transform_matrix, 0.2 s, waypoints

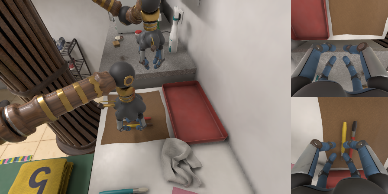R 643 -159 880, 1 0 -100, 36 93 0, 39, tips 0 -30 179, 29 0 179, 0 29 179, -29 0 179. L 637 138 1010, 0 0 -100, -36 -93 0, 39, tips 0 30 179, 29 0 179, 0 -29 178, -30 0 179. Base. Camera 834 -444 1419, -26 62 -74, 94 33 -5
right matrix: -0.933 0.359 0.006 0.643 0.359 0.933 -0.002 -0.159 -0.006 0.001 -1.000 0.880; gripper: 0.039; thumb: 0.000 -0.030 0.179; index: 0.029 0.000 0.179; middle: 0.000 0.029 0.179; ring: -0.029 0.000 0.179
left matrix: 0.934 -0.356 0.000 0.637 -0.356 -0.934 0.002 0.138 -0.001 -0.002 -1.000 1.010; gripper: 0.039; thumb: 0.000 0.030 0.179; index: 0.029 0.000 0.179; middle: 0.000 -0.029 0.178; ring: -0.030 0.000 0.179
base: 0.000 0.000 0.000

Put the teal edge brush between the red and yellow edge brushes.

right matrix: -0.933 0.359 0.005 0.651 0.359 0.934 -0.001 -0.184 -0.005 0.001 -1.000 0.885; index: 0.030 0.000 0.179; ring: -0.029 0.001 0.179
left matrix: 0.934 -0.358 0.000 0.637 -0.358 -0.934 0.003 0.138 -0.001 -0.003 -1.000 1.010; thumb: 0.000 0.029 0.178; index: 0.030 0.000 0.178; middle: 0.000 -0.030 0.179; ring: -0.030 0.000 0.178
